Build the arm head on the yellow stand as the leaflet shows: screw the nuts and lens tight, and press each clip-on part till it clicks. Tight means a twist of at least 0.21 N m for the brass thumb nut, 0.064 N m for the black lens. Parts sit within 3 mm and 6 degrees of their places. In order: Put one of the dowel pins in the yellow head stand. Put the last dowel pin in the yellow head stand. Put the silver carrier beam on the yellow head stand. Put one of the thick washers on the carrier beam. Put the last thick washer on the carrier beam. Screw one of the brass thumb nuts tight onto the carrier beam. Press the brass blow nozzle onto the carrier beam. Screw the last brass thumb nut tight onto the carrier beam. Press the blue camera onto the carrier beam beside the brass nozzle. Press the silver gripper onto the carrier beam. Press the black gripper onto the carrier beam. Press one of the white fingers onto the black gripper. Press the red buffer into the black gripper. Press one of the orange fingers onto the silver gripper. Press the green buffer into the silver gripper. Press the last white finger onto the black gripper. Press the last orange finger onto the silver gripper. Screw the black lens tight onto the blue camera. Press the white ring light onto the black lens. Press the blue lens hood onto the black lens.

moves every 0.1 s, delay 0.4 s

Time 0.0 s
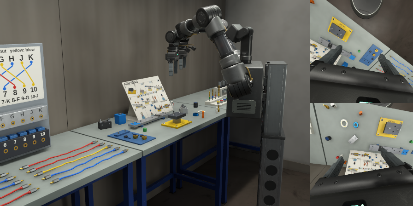C512 R548560826500600500472500404110e611491820 L526558723500600500472500404110e566477663

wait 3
Re500498503 Le498497500
Re500496505 Le497494501
R500501500e500495506 L500501500e496492501
Re500495507 Le495492501
Re500495507 Le495491501
Re500493508 Le494489501
Re500492508 Le493488502
Re500491509 Le493487502
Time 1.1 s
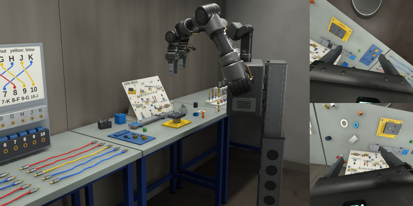C512 R548561826500600500472500404110e611489822 L526558723500600500472500404110e564474664

Re499491509 Le492487503
Re499491509 Le492486503
Re499491509 Le492486504
Re498490509 Le492486504
Re498490509 Le491485504
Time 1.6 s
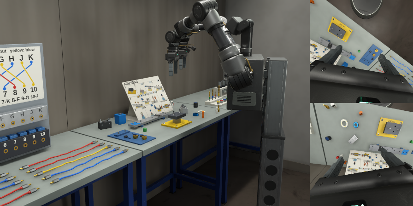C512 R548561826500600500472500404110e611485826 L526558723500600500472500404110e561468665

Re498489509 Le491486505
Re497489508 Le491486505
Re497489507 Le491486506
Re497490507 Le491487506
Re497490507 Le491487506
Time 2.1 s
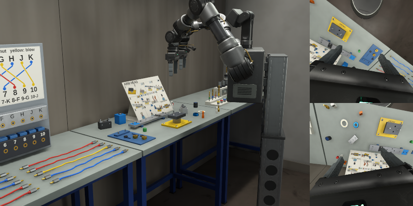C512 R548561826500600500472500404110e610480831 L526558723500600500472500404110e556461667

Re496490506 Le491488506
Re496489506 Le491488506
Re496489506 Le491488507
Re496489506 Le491488507
Re495489505 Le491488507
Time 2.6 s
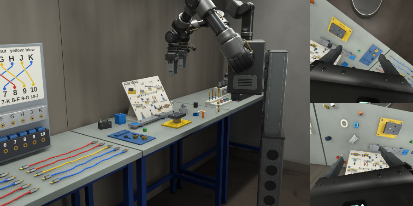C512 R548561826500600500472500404110e608474834 L526558723500600500472500404110e552454671

Re495489505 Le492489507
Re495491505 L500500499e492490507
Re496491504 Le493490506
R500499499e496492503 Le494492506
Re497494503 Le495494504
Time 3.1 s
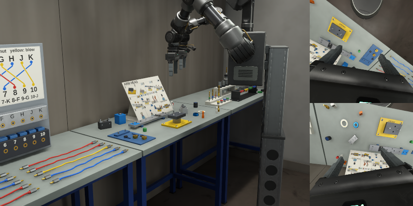C512 R548561826500600500472500404110e605468837 L526558723500600500472500404110e547448674

R500499500e498495502 L501499500e496495503
Re498495502 Le497496503
hold
Re499498501 L500499499e498498501
hold
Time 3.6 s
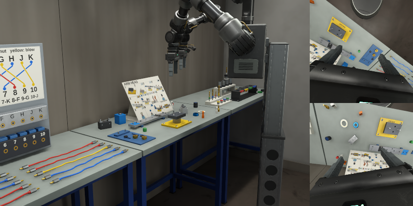C512 R548561826500600500472500404110e603465839 L526558723500600500472500404110e544444677

hold
hold
hold
B500500499
B502500491
